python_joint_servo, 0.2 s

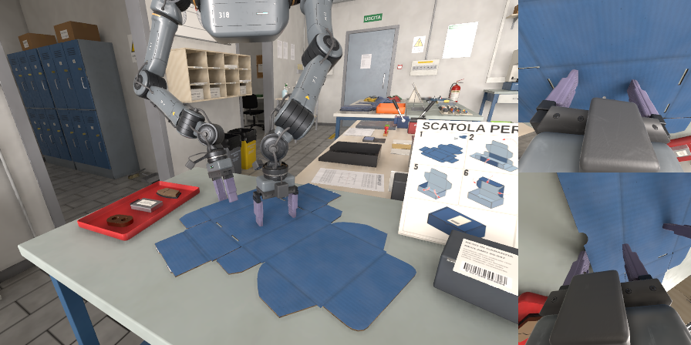R joints 7 25 -52 87 -21 -49 -50, 366 -83 28, 27 20 -94, 76 55 34, 63. L joints 42 2 -68 34 -52 -38 120, 475 65 15, 0 0 -100, 35 -94 0, 93. Torso joints 644. Base. Camera 1090 14 377, -94 1 -35, 3 100 -4
right.servo_j([0.115, 0.442, -0.904, 1.512, -0.375, -0.856, -0.881])
right.gripper.move(0.063)
left.servo_j([0.730, 0.028, -1.182, 0.593, -0.910, -0.658, 2.089])
left.gripper.move(0.093)
torso.move(0.644)
base.move(0.000, 0.000, 0.000)

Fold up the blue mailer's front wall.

right.servo_j([0.110, 0.464, -0.920, 1.540, -0.318, -0.813, -0.900])
right.gripper.move(0.062)
left.servo_j([0.730, -0.011, -1.192, 0.513, -0.886, -0.652, 2.059])
left.gripper.move(0.094)
torso.move(0.643)
